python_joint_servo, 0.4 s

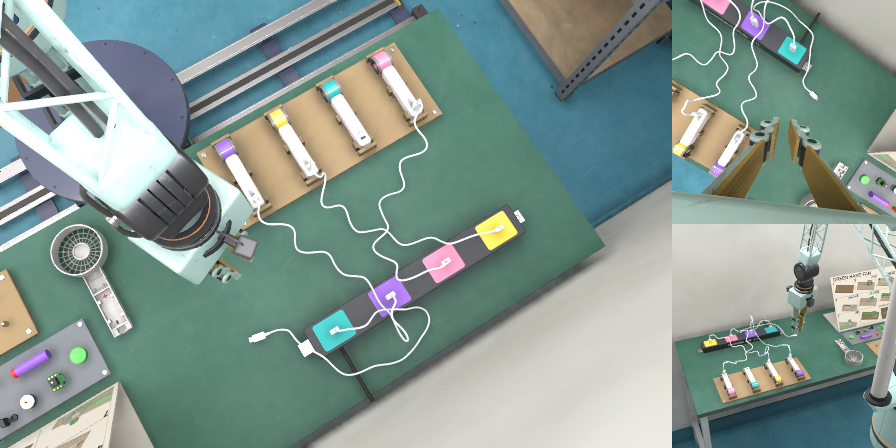R joints -15 47 122 -2 4 -7, 689 177 138, 12 3 -99, 42 -91 2, 19. Torso joints 290. Base. Camera 870 241 1024, -17 11 -98, 52 86 1
arm.servo_j([-0.264, 0.824, 2.127, -0.042, 0.065, -0.129])
arm.gripper.move(0.019)
torso.move(0.290)
base.move(0.000, 0.000, 0.000)

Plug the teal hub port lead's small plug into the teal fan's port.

arm.servo_j([-0.245, 0.874, 1.913, -0.264, 0.361, -0.187])
